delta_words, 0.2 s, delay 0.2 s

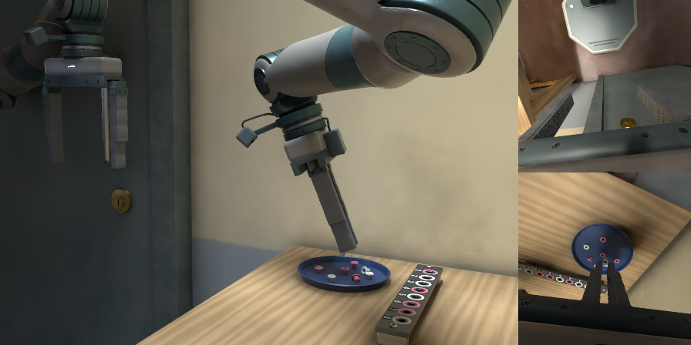R 129 215 767, 36 93 -10, 26 0 97, 11. L -291 115 908, 0 100 0, -89 0 45, 128. Camera 269, 0 15 99, 100 -1 0

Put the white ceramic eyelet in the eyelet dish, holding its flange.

R left 13 down 11 away 23 tipaway 0 close 3 L right 0 tipaway 0
